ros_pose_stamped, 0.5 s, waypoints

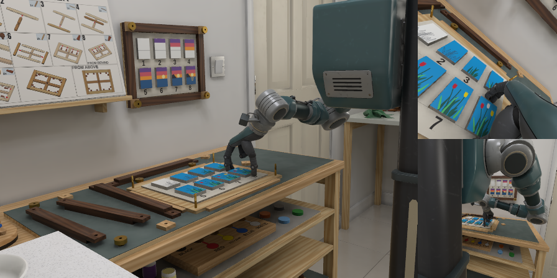R 396 14 41, -1 -1 -100, 100 0 -1, 77, tips 16 1 125, 24 93 125, 6 92 125, -10 43 56, -22 42 51. Base. Camera -322 891 357, 68 -70 -19, -72 -69 -4
pose: {position: {x: 0.3965, y: 0.0143, z: 0.0408}, orientation: {x: 0.708, y: 0.706, z: -0.006, w: 0.001}}
gripper: {position: 0.0771}
thumb: {thumb_x: 0.0156, thumb_y: 0.0006, thumb_z: 0.1245}
index: {index_x: 0.0239, index_y: 0.0934, index_z: 0.1253}
middle: {middle_x: 0.0061, middle_y: 0.0921, middle_z: 0.1252}
ring: {ring_x: -0.0101, ring_y: 0.0432, ring_z: 0.0559}
little: {little_x: -0.0218, little_y: 0.0417, little_z: 0.0513}
base: {forward: 0.0000, left: 0.0000, turn_left: 0.000}

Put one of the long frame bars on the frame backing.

pose: {position: {x: 0.3973, y: 0.0140, z: 0.0663}, orientation: {x: 0.708, y: 0.706, z: -0.002, w: 0.002}}
gripper: {position: 0.0776}
thumb: {thumb_x: 0.0157, thumb_y: 0.0011, thumb_z: 0.1245}
index: {index_x: 0.0240, index_y: 0.0926, index_z: 0.1253}
middle: {middle_x: 0.0062, middle_y: 0.0935, middle_z: 0.1254}
ring: {ring_x: -0.0100, ring_y: 0.0404, ring_z: 0.0617}
little: {little_x: -0.0213, little_y: 0.0394, little_z: 0.0555}
base: {forward: 0.0002, left: -0.0001, turn_left: 0.000}
